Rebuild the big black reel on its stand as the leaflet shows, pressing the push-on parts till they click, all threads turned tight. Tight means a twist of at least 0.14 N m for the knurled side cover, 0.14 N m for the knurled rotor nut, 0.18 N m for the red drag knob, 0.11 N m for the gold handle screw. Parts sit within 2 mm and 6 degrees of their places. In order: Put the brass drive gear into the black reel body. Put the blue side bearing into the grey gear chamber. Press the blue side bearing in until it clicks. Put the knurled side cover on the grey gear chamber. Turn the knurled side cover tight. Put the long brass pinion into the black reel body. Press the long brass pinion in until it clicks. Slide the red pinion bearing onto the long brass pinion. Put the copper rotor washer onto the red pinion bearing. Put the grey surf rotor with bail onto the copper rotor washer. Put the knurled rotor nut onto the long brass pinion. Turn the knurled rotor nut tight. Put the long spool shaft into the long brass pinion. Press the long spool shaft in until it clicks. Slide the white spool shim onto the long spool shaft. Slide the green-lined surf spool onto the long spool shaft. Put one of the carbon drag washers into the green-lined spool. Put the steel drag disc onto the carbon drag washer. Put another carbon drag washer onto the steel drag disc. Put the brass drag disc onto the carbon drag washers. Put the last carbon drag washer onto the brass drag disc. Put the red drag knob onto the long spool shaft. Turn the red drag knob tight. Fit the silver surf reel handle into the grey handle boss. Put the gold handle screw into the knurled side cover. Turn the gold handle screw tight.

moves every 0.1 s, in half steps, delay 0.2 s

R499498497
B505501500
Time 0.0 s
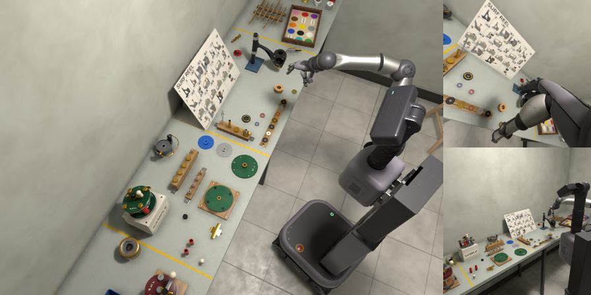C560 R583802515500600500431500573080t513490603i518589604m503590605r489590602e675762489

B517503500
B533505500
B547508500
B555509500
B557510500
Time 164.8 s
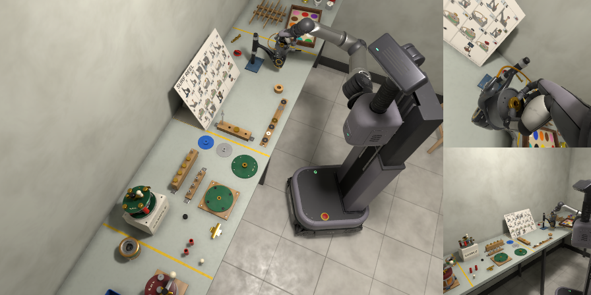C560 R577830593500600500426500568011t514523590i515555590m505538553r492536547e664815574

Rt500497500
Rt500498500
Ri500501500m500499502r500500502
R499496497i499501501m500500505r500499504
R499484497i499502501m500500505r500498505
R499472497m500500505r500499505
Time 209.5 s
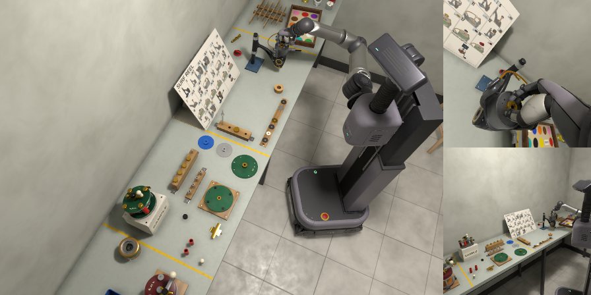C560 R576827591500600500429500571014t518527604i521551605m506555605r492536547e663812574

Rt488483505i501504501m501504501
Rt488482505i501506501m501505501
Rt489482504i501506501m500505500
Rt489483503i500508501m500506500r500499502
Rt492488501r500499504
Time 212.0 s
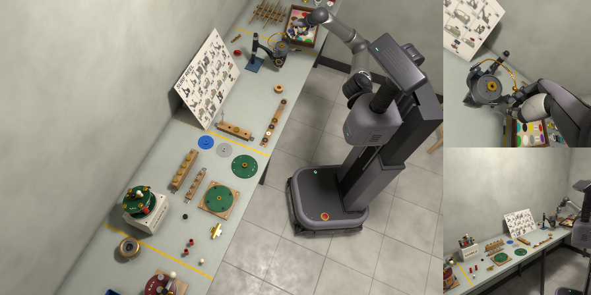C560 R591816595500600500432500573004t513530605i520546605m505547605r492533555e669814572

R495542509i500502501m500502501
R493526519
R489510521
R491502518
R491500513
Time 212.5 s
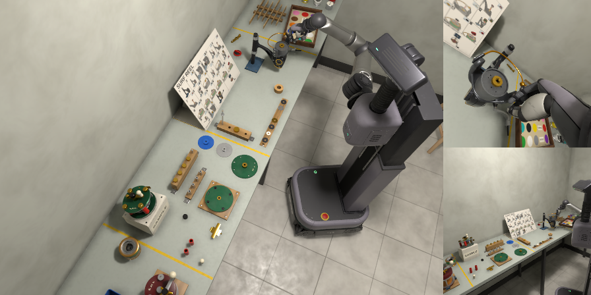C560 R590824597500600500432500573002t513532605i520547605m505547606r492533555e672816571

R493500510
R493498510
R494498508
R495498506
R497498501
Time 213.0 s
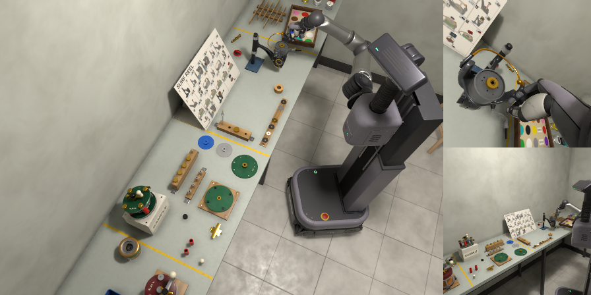C560 R589824600500600500432500573002t513532605i520547605m505547606r492533555e671815572

R500492496
R504482488
R504458488
R502438492
R500434496
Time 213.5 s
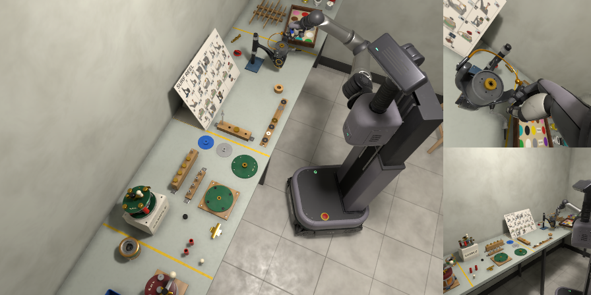C560 R589823600500600500432500573002t513532605i520547605m505547606r492533555e670815572

R499444497
R501464498
hold
hold
hold
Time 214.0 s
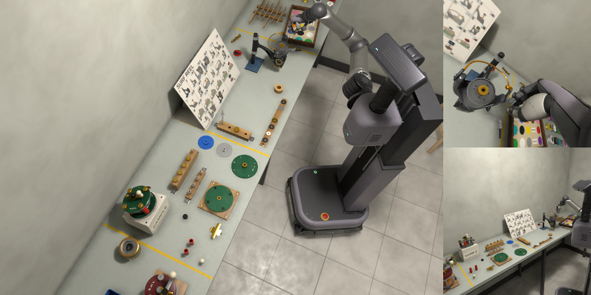C560 R589812599500600500432500573002t513532605i520547605m505547606r492533555e666812573

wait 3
Rt500499500i501502500m500499499
Rt499490502i500512503m499494494
Rt499475502i499527502m499487479
Rt500464500i496534500m500489466
Rt501467497i494530496m501496466
Rt501478496i494518496
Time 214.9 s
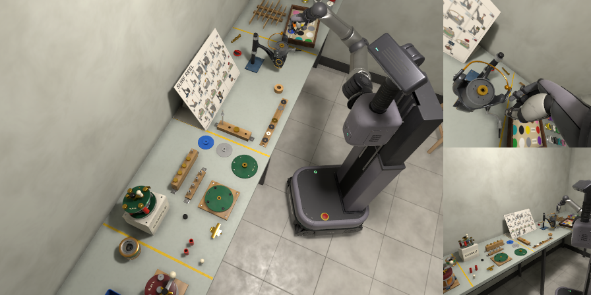C560 R589812599500600500432500573013t512523606i520559608m504540598r492533555e665812574

hold
Rm500501497
hold
hold
hold
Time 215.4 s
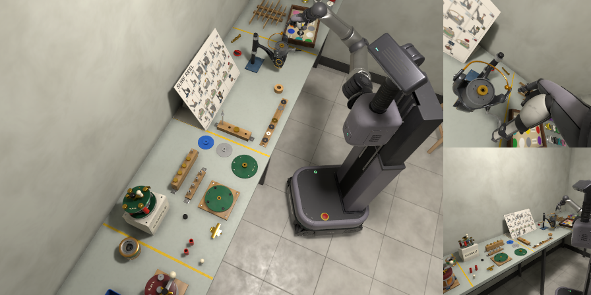C560 R589812599500600500432500573060t513489603i513589604m505536563r492533555e665812573

R488500485500502500500t500509500i499492501
R473504469500504500500t500514496i499488496
R448510442500506500500t500516489i500488493
R430514422499508502500t500513488i501488487
R416518406498510504500t500511491i500490490
R409520397498512504500t501511496i501490494
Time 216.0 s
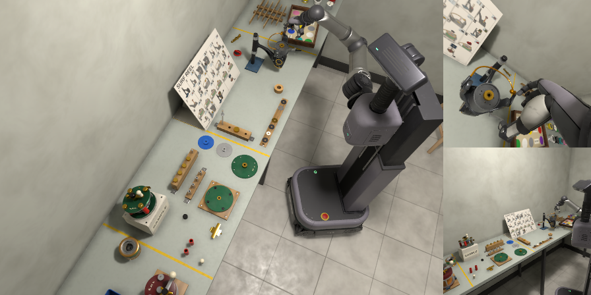C560 R585813594500600500434500575037t513505597i513575600m505536563r492533555e663812574

R404522393498512504500t501509498i501491498
R403522390498514504500i501495500
R403520390498512504500i500496500
R405520391498512504500t499500500i500498500
R405520391498512504500t500499500
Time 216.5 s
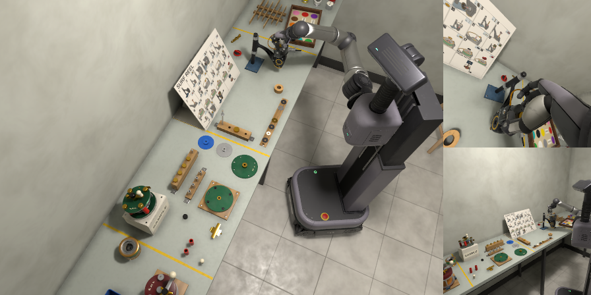C560 R566817574498600498440500580018t514518591i514561592m505536563r492533555e649806576

R405520391498512504500t500499500
R405520391498512504500t501503499i501496499m500500499r500500499
R405520391498512504500t500502500i500499500r500501500
R405522391498512504500t500501500i500501500
R405522391497512505500r500500501e382488431
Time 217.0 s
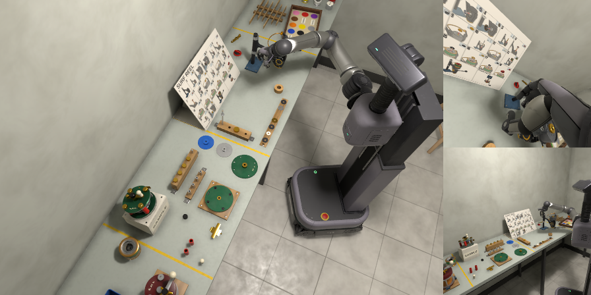C560 R547821552496600498447500585015t514519590i514558591m505536562r492533555e626800572

R405524391497512505500i500501500
R405524391497512505500e397486416
R407526392498512504500
R409528393500512504500
R409532393500512504500
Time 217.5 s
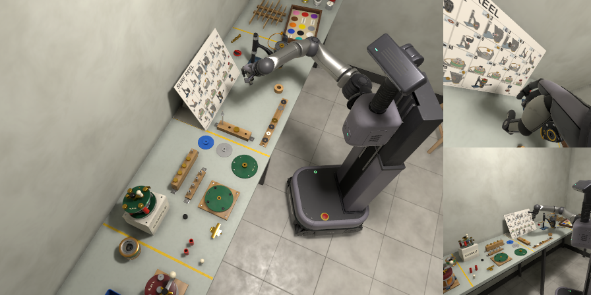C560 R527826531493600496455500589016t514519590i514559592m505536562r492534556e603797558

R410536394500512504500
R411538397497512505500
R416542401497512505500
R433548419
R453558442499506502500e473534412
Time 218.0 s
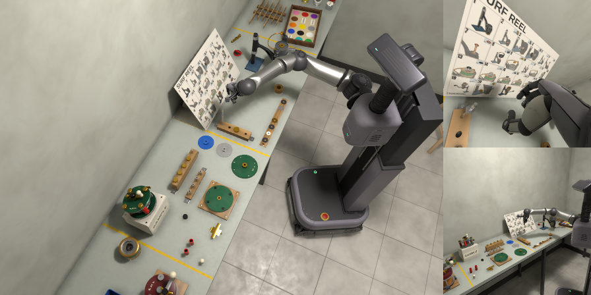C560 R509833510491599496463500593016t514519590i514559592m505536562r492534556e586796535

R476558468e483536449
R489554486499502502500
R498536495
hold
hold
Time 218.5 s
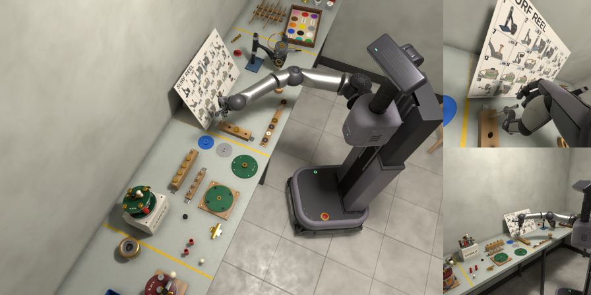C560 R501845500489599496467500594016t514519590i514559592m505536562r492534556e580802518

hold
hold
hold
hold
hold
hold
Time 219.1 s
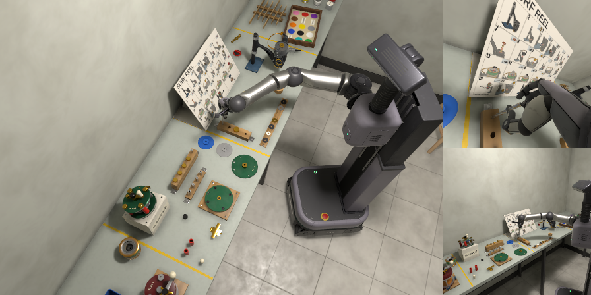C560 R501846500489599496467500594016t514519590i514559592m505536562r492534556e580803518

R504496500
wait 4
R504508497
R505518498
R505528498
R505528498
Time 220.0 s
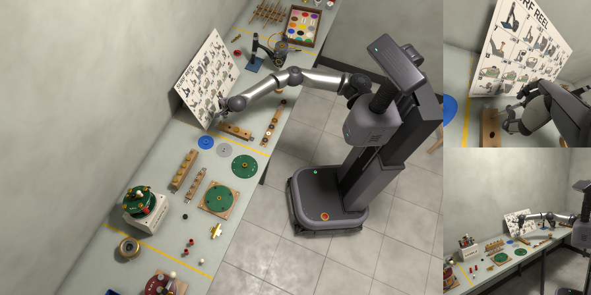C560 R501847500489599496467500594016t514519590i514559592m505536562r492534556e580803519

hold
R504510497
hold
hold
hold
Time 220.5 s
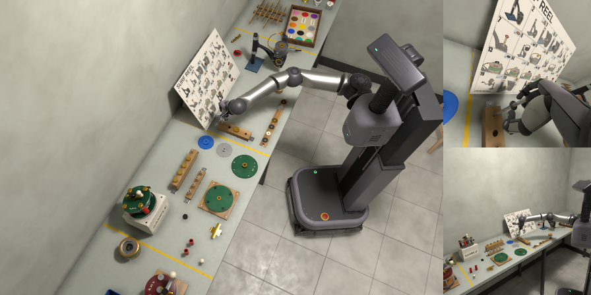C560 R502851500489599496467500594016t514519590i514559592m505536562r492534556e580805519

Rt500505500i500495500
hold
Ri501495500
Rt501502500i501495500
Ri501495500
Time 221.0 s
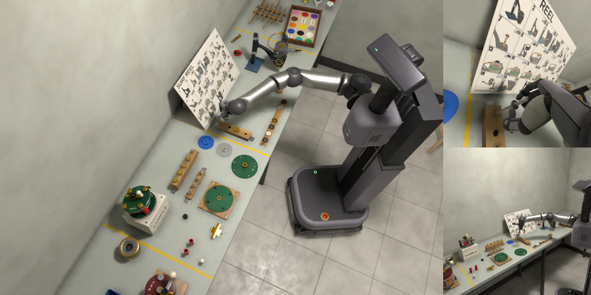C560 R502851500489599496467500594011t514522591i514556592m505536562r492534556e580805519

Rt500502500i500495500
Rt500503500i500495500
Rt500500499i500499499r500500499
Rt501502498i501497498m500500498r500500498
Rm500500497r500500497
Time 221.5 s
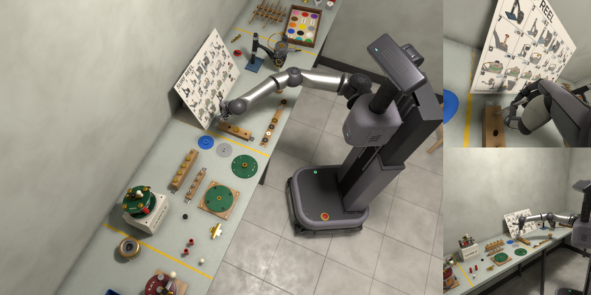C560 R502851500489599496467500594005t514525591i515550592m505536562r492534556e580805519

Rt500504499i500496499
Ri500496499m500500497r500500498
Rm500500497r500500498
Rr500500498
Rm500500498r500500498
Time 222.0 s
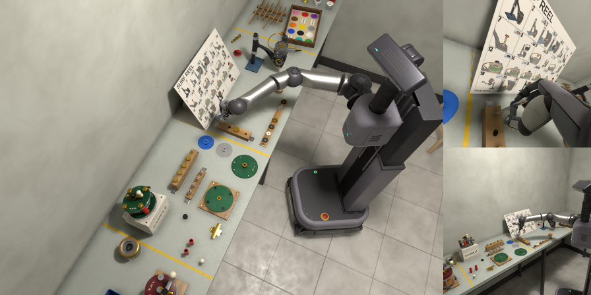C560 R502851500489599496467500594005t515525590i515550592m505536558r492534552e580805519

hold
R501496498
R501486498i501496498m500501499r500501499
R501472498
R501456498
R504446500
R513438509502496501500e505478521
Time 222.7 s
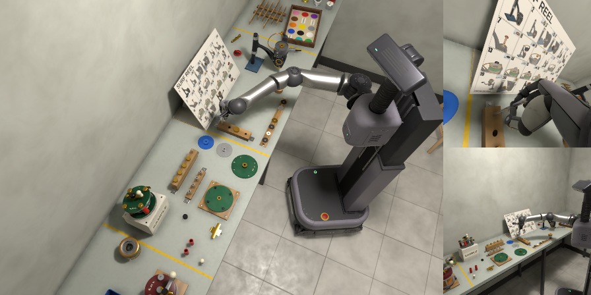C560 R501850500489599496467501594005t515525591i515550592m505537555r492535550e580804519

R527434523502494501500
R548428542500488500500r500501499
R569422559500484500500
R584418569500480500500
R588416574500480500500t500504498m500500499r500500499
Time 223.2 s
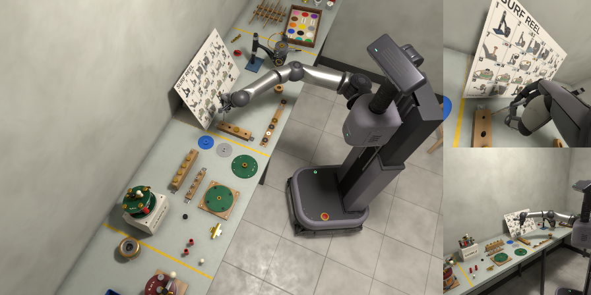C560 R504838503489599496464500593005t515525591i515549592m505537555r492535549e582799525

R590416575500480500500
R590416575500480500500
R592416576501478498500
R590416575501478498500
R590416575501478498500
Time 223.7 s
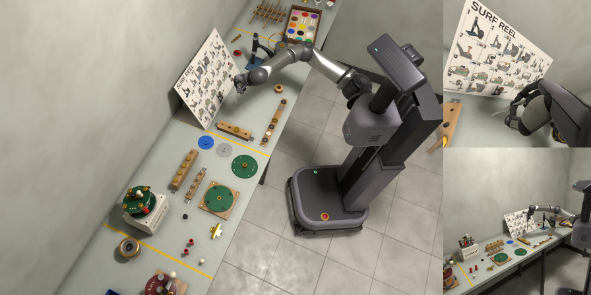C560 R521822518489599494451500587005t514525591i515549592m505537554r492535548e595792548

R588418574500480500500
R588418574500480500500
R590418575498480499500
R590416575501478498500
R588416574501478498500
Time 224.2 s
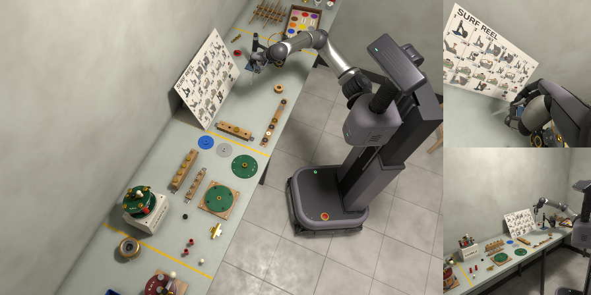C560 R539806533490599493439500579005t514525591i515549592m505537554r492535548e612790563

R587418576501478498500
R587420576500480500500
R588428583500478500500
R586438591500478500500
R578460602500474500500
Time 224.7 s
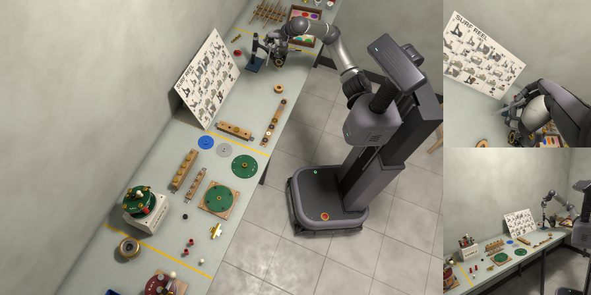C560 R558788551492599491427500568005t514525591i515549592m505537554r492535548e629793571

R571486612501474498500
R556518616501474498500
R543542618501476498500
R531558612500478500500
R522564603502480501500
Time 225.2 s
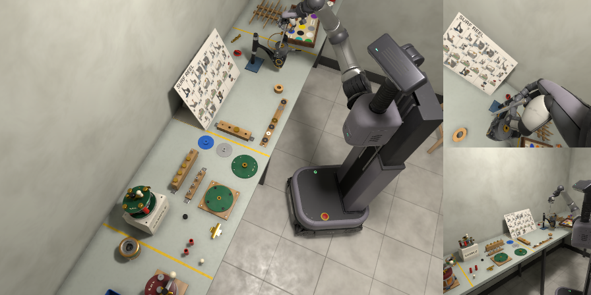C560 R571782570493599489417500556005t514525591i515549592m505537554r492535548e638798574

R516556582502484501500
R510540559502488501500e532520503
R506522532
hold
hold
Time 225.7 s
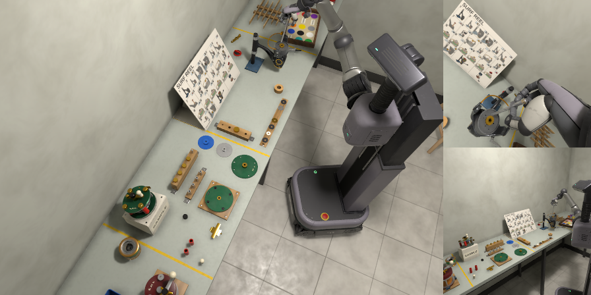C560 R576794591495599489410500543005t514525591i515549592m505537554r492535548e647807576

hold
hold
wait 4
Rt501504498
hold
R497500496
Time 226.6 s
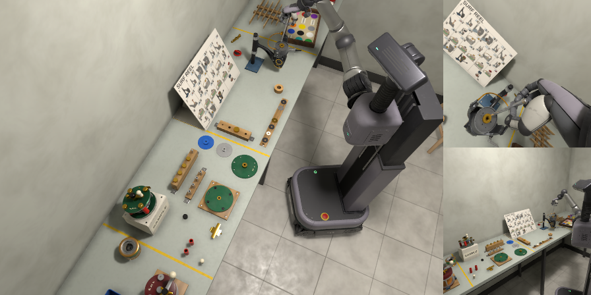C560 R577795592495599489410500543005t514525591i515549592m505537554r492535548e648807576

hold
hold
hold
hold
R498508499497500496500
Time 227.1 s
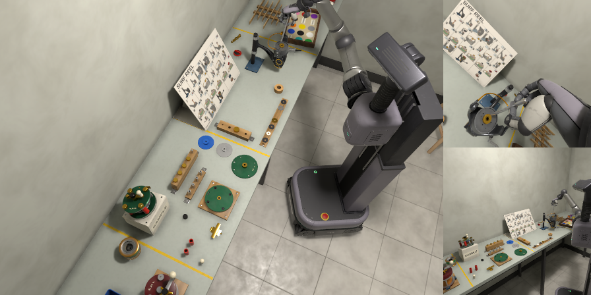C560 R576795592495599489410500543005t515525591i515549592m505537554r492535548e648807576

R498518499495500493500
R497524501494500490500
R497526501494500490500
R497520501496500491500
R498516499
R499510497
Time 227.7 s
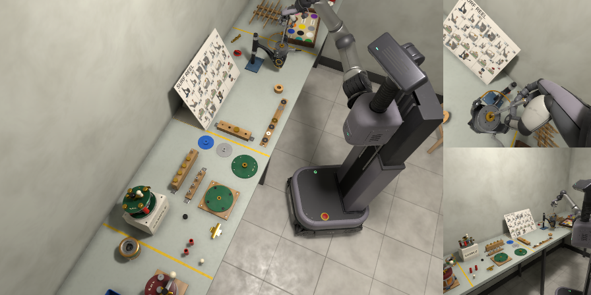C560 R576799592500599485410506543005t515525591i515549592m505537554r492535548e648807576

R499508497
hold
hold
hold
hold
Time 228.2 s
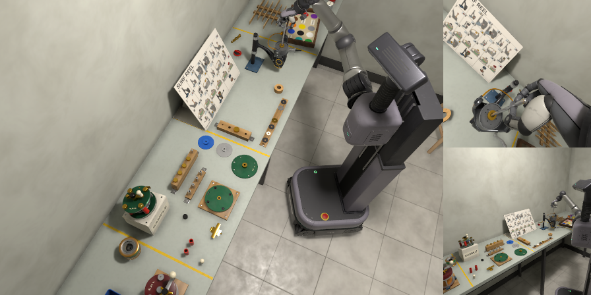C560 R576801592501599485410508543005t515525591i515549592m505537554r492535548e648808576

R501512498
R501528498
R501548498
R501560498
R499566497
R499568497
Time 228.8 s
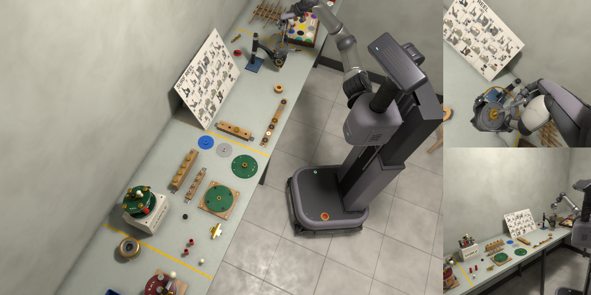C560 R576806592501599485410508543005t515525591i515549592m505537554r492535548e650810576

R499568497
R501566498
R501562498
R499554497
R499542497
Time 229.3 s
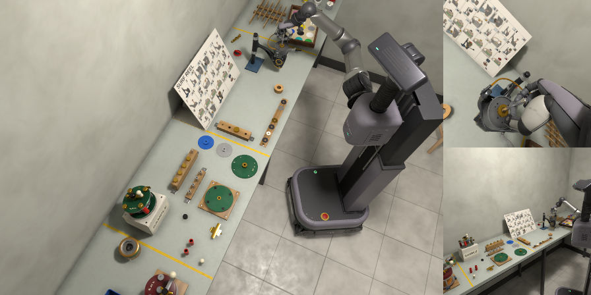C560 R576820592501599485410508543005t515525591i515549592m505537554r492535548e657815575

R499530497i500497499
R499516497t500501500i500499500
Rt500499500i500501500
Rt500498500i500502500
Rt500496500i500504500
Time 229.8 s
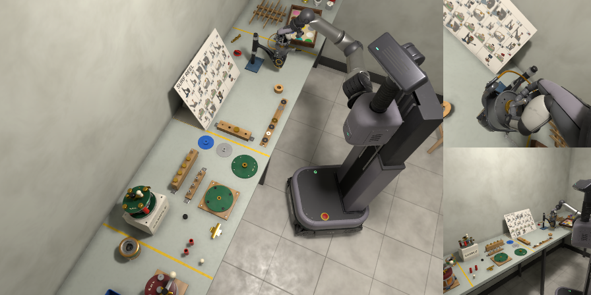C560 R576828592501599485410508543006t515525591i515550592m505537554r492535548e660818574

Rt499495500i499507500m500500502r500499502
Rt499497500i499506500m500499505r500499504
Rm500500505r500499505
Rt500501500m500500505r500499505
Rm500500504
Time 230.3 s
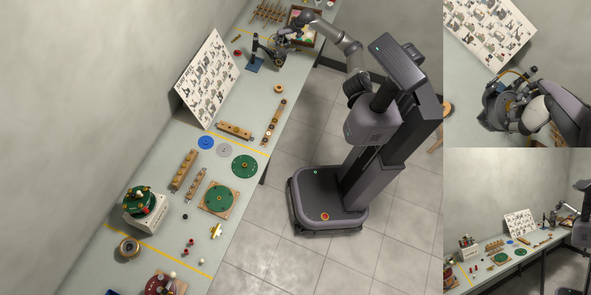C560 R576828592501599485410508543014t514520591i514557592m505537557r492534551e660818574

Rr500500502
Rr500500501
Rr500500501
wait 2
R499488497
R499474497
R499452497504500502500
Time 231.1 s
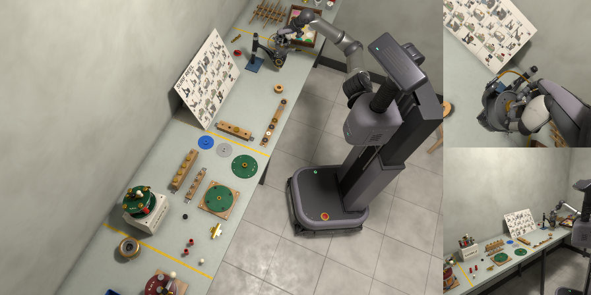C560 R576828592501599485410508543013t514521591i514557592m505536562r492534555e660818574

R502440496509498500500
R502446496517498502500
R502462496522498500500
R502478496521500502500
R500488496518500500500
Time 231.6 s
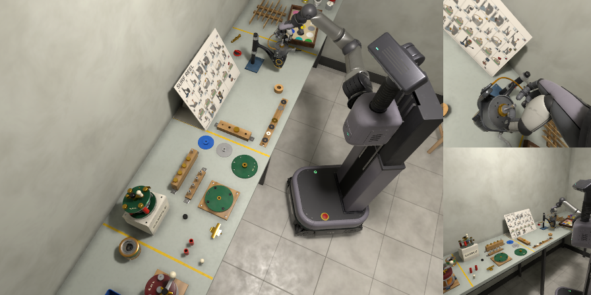C560 R576819592501600490410505542013t514521591i514557592m505536562r492534555e658816574

R501492498511500501500
hold
hold
Rt500504500i500496500
R499500497t500505500i500495500
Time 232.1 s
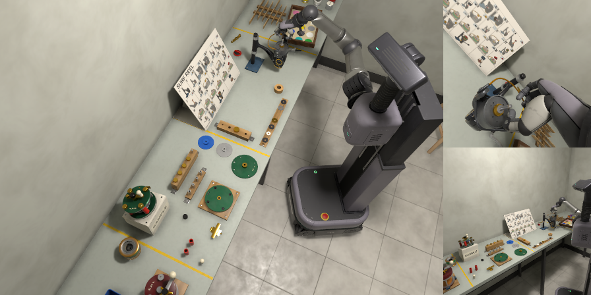C560 R576817592500600500409500542013t514521591i514557592m505536562r492534555e658815574

Ri501495500
Ri501495500
Ri501495500
Rt500502500i500495500
Rt500502500i500495500
